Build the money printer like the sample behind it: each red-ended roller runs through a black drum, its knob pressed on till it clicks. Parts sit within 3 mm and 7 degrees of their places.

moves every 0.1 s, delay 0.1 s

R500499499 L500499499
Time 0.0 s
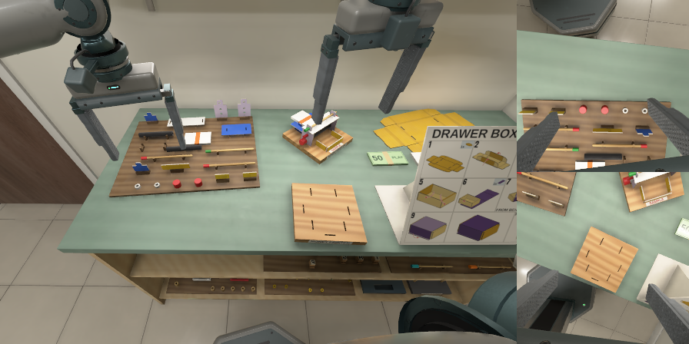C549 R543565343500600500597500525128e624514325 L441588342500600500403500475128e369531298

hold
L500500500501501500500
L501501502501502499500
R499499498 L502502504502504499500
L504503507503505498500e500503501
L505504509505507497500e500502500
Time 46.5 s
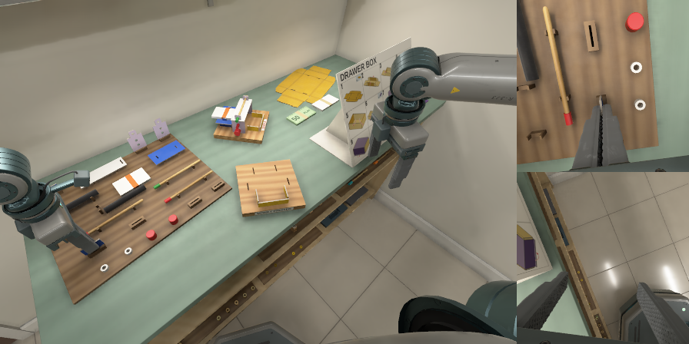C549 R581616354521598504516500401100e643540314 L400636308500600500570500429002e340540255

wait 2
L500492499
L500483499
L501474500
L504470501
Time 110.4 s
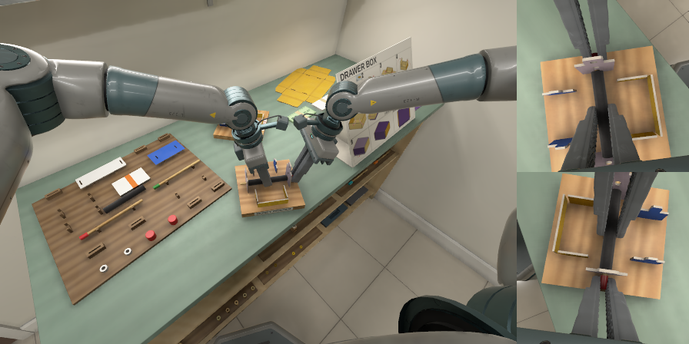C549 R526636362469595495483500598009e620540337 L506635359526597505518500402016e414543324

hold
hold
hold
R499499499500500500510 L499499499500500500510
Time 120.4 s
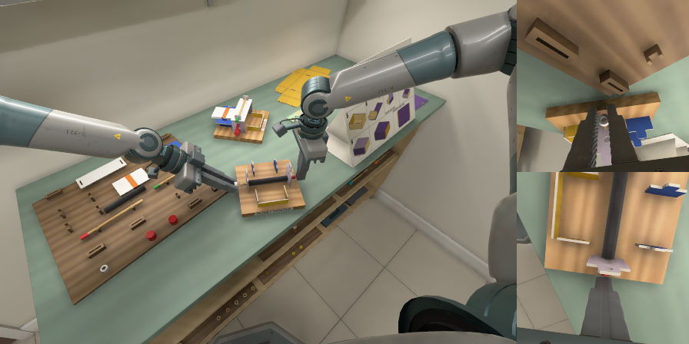C549 R531636363500600500483500598000e605530344 L482637355570571512483500599014e379538307

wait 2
L501499499
L503499499500500501500
L505499500
L507499500
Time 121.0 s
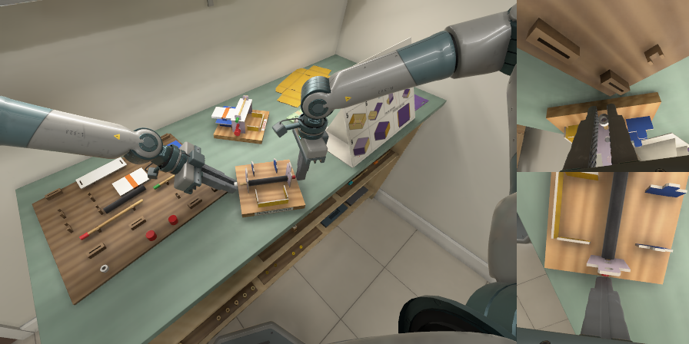C549 R531636363500600500483500598000e605530344 L482637355570571512483500599014e379538307

L507499500500500501500
L508499500
L507499500
L507499500
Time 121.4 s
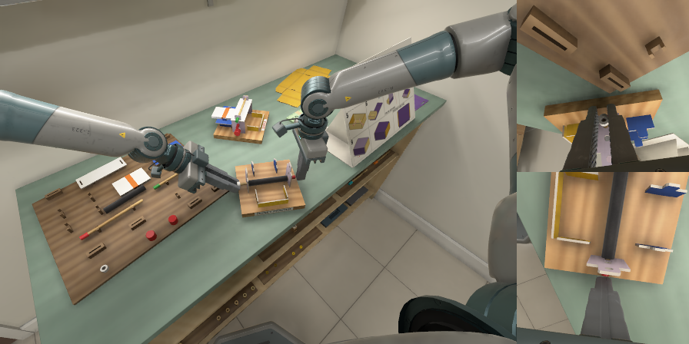C549 R531636363500600500483500598000e605530344 L484637355569572512483500599014e382536309

L507499500
L508499500
L507499500
L505499500
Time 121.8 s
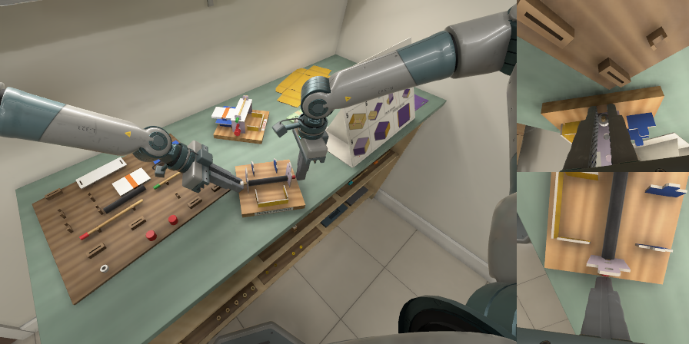C549 R531636363500600500483500598000e605530344 L487637355569572512483500599014e384536310

hold
hold
hold
L500499499500500500510
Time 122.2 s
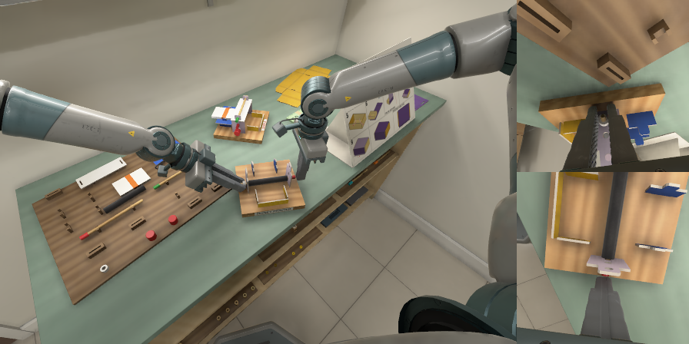C549 R531636363500600500483500598000e605530344 L488637356569572512483500599014e385536311

L500499499500500500508
hold
hold
L498498498
L494493497
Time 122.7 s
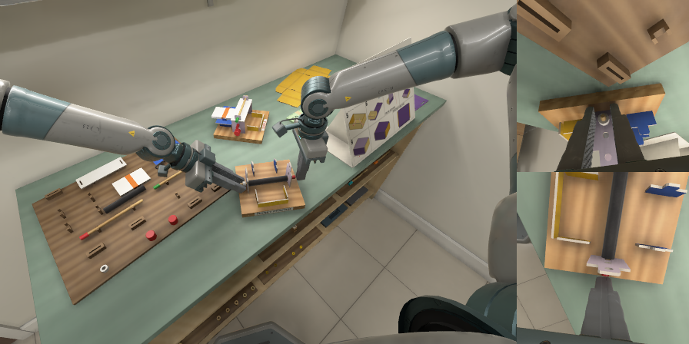C549 R531636363500600500483500598000e605530344 L488637356569572512483500599022e385536311

L488488496500501500500
L479482492500504500500
L471479486500510500500
L463482476500521500500
